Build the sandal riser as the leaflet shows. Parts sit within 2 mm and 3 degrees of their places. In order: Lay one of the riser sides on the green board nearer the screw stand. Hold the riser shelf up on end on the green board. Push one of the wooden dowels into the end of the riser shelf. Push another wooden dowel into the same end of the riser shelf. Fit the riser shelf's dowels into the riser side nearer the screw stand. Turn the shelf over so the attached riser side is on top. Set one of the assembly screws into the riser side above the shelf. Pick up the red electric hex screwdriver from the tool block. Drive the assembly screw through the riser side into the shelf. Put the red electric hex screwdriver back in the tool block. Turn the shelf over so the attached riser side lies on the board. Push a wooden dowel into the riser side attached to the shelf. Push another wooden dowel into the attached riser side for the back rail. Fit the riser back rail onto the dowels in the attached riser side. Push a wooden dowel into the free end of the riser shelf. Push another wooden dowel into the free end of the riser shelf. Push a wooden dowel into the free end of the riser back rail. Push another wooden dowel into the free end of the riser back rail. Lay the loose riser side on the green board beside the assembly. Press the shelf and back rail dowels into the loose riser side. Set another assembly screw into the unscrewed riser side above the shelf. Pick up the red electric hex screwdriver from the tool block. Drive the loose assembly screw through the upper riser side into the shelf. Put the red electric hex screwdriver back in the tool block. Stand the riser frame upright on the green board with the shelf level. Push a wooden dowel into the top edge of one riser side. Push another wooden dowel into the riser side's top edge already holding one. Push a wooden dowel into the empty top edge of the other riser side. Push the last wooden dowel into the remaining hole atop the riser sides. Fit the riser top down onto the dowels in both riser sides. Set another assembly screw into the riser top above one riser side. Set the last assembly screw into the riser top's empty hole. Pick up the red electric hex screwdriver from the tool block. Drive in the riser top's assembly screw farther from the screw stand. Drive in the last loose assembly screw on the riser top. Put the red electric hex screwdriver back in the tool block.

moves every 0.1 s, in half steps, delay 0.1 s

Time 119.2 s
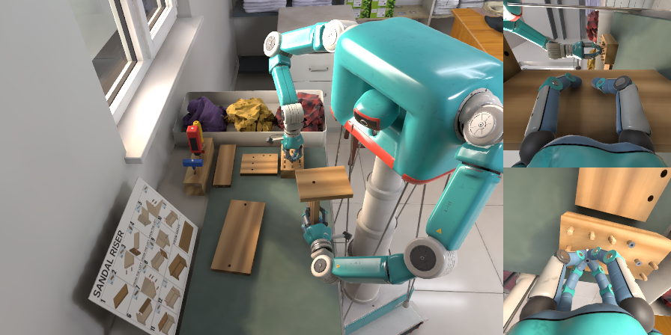C543 R524752533500600500560500580001t500493622i507500622m500508622r493500621e517667597 L533739453492498600570571507019t500518621i520500622m500486622r487500621e592697378

R492430491502500499500
R484428477503500495500
R471426452504500489500
R460424429506500485500e437490438
R463420414506502482500i483499489r515499491
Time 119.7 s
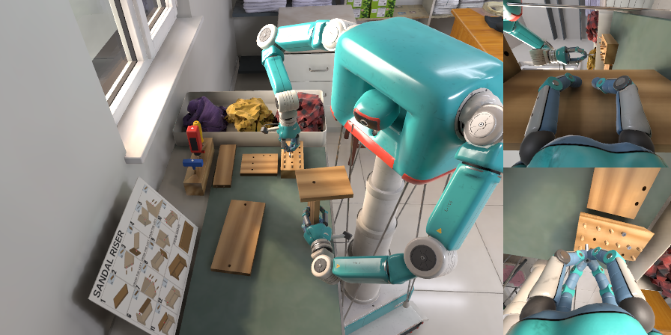C543 R520734526505600502559495580001t500493622i507500622m500508622r493500621e510659595 L533739453492498600570571507019t500518621i520500622m500486622r486500622e592697378

R468416407508502481500i483499489r515499491
R480412406506502482500i483499489r515499491
R490410405505502483500i483499489r515499490
R502410405504500486500i483498489r515498490
R512410405502500490500i483498489r515498490
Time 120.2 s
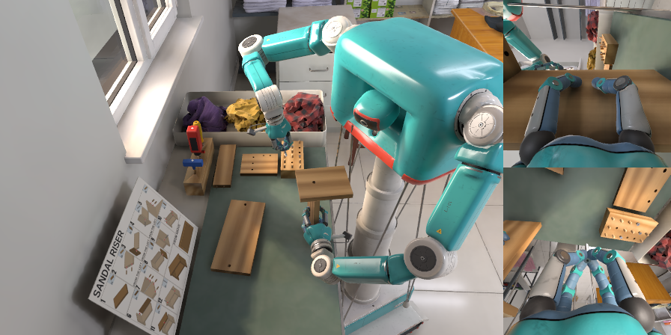C543 R514710501521597507559481579001t500493622i507500622m500508622r493500621e493658572 L533739453492498600570571507019t500518621i520500622m500486622r486500621e592697378

R521412405i483498489r515498491
R529414406t500511493i483498489m501484490r515498491
R538420404498500504500i483498489r515498491e478442381
R547430402496500511500i483498489r515498491e487432379
R551448399494500518500i483498489r515498491e503444374
